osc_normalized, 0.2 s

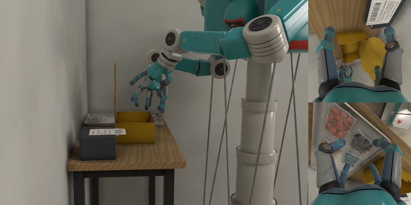R 228 -433 78, 11 -6 -99, 58 82 2, 82, tips 0 -49 123, 47 0 123, 0 47 123, -47 0 123. L 416 -86 184, 25 -48 -84, 90 44 1, 126, tips 0 73 123, 73 0 123, 0 -73 123, -73 0 123. Base. Camera 976 972 368, -48 -86 -17, -88 48 1

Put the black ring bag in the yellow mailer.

[0.020, 0.028, -0.053, -0.013, 0.011, 0.149, -0.29, 0.000, 0.028, 0.000, 0.038, 0.000, 0.005, 0.000, 0.038, 0.005, -0.038, 0.000, 0.005, 0.000, 0.000, 0.000, 0.000, 0.000, 0.000, -1.00, 0.000, 0.000, 0.000, 0.000, 0.000, 0.000, 0.000, 0.000, 0.000, 0.000, 0.000, 0.000, 0.000, 0.000, 0.000]
